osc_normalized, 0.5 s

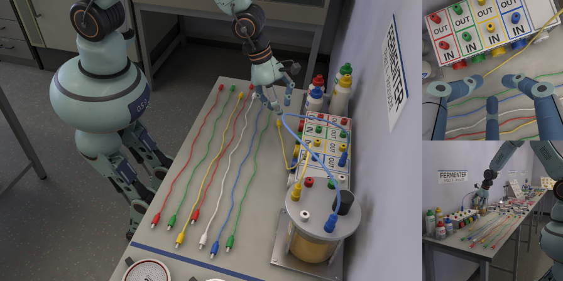R 545 -43 162, 42 -5 -90, -69 -66 -29, 31, tips 0 -24 147, 20 12 147, -21 11 147. Base. Camera 602 -827 756, -23 69 -69, 95 31 -1

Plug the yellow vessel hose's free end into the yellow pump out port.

[-0.021, 0.394, -0.219, 0.351, 0.363, -0.229, 0.56, 0.000, 0.000, 0.000, 0.000, 0.000, 0.000, 0.000, 0.000, 0.000, 0.000, 0.000, 0.000]
